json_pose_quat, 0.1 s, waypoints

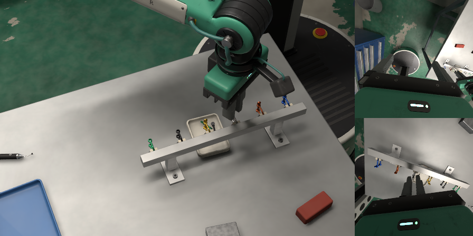R 400 -462 78, 0 0 -100, 40 -92 0, 11. L 574 -73 321, 0 0 -100, 0 -100 0, 110. Camera 884 -813 887, -52 26 -82, 47 88 -1
{"right": {"position": [0.400, -0.462, 0.078], "rotation": [0.000, -0.979, -0.204, -0.001], "gripper": 0.011}, "left": {"position": [0.574, -0.073, 0.321], "rotation": [0.001, -1.000, 0.000, 0.001], "gripper": 0.110}}

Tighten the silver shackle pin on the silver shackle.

{"right": {"position": [0.399, -0.461, 0.078], "rotation": [0.000, -0.980, -0.201, -0.001], "gripper": 0.008}, "left": {"rotation": [0.000, -1.000, 0.000, 0.000]}}
